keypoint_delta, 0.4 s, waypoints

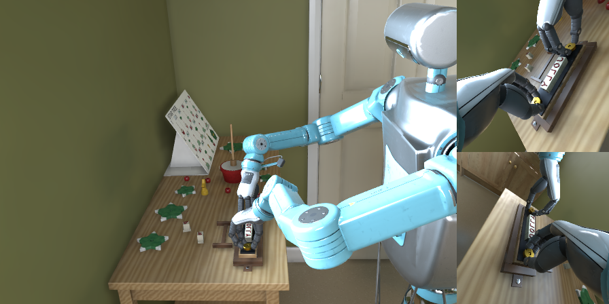R 23 680 1110, 0 100 0, -46 0 -89, 16, tips 13 32 124, 25 63 125, 6 63 125. L 10 680 949, 0 100 0, 88 0 -47, 16, tips 19 -32 124, 24 -62 125, 5 -63 125. Base. Camera 729, -3 38 92, 100 7 0

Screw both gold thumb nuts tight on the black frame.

R500501499497500484501500518t507531486i496484494m499485493 L499500500483500501516500497t498467485i498516494m500514493 B500500500
